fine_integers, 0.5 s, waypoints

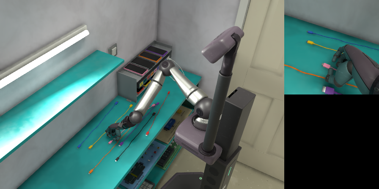R 482 330 823, -4 39 -92, 99 11 0, 9, tips 17 30 106, 18 65 107, 7 43 73, -10 40 65, -21 39 59. Base. Camera -438 1069 2165, 52 -57 -64, -73 -68 1
48241,33007,82294,-18851,-20970,-3821,942,1747,2966,10563,1769,6501,10698,659,4316,7343,-1002,4000,6543,-2117,3925,5905,0,0,0

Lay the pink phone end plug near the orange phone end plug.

48541,33977,79351,-18948,-20887,-3836,1207,1746,2735,10649,1770,6594,10766,619,4327,7332,-979,4003,6624,-2136,3925,5953,-15,20,0
